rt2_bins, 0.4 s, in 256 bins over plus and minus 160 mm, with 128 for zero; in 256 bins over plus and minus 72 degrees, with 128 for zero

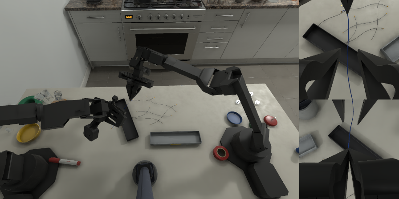R 287 30 160, -49 31 -82, 52 86 2, 0. L 228 75 149, 39 -39 -83, -69 -73 2, 25. Camera -87 -8 659, 58 -7 -81, -11 -99 0

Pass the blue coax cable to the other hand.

0 128 128 128 128 128 128 255 128 128 120 128 127 129 158
